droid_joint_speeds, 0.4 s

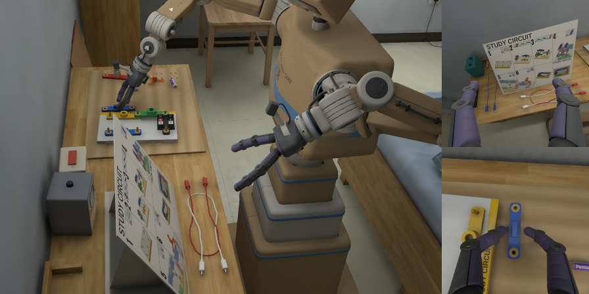R joints 106 28 -125 84 -45 -10 -125, 582 -272 39, 50 1 -87, 2 -100 0, 30, tips 0 -24 146, 0 23 147. L joints 68 128 -28 144 -50 13 -146, 324 444 327, 81 -4 -58, -14 -98 -12, 126, tips 0 75 146, 0 -74 147. Torso joints 397. Base. Camera 528 1270 1016, -15 -78 -60, -99 15 5

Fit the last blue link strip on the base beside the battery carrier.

[-0.14, 0.03, 0.19, -0.08, -0.08, -0.07, -0.13, 0.86, 0.000, 0.016, 0.000, 0.000, -0.017, 0.000, 0.00, 0.00, -0.01, 0.00, 0.00, 0.00, 0.00, 0.00, 0.000, 0.000, 0.000, 0.000, 0.000, 0.000, 0.001, 0.000, 0.000, 0.000]
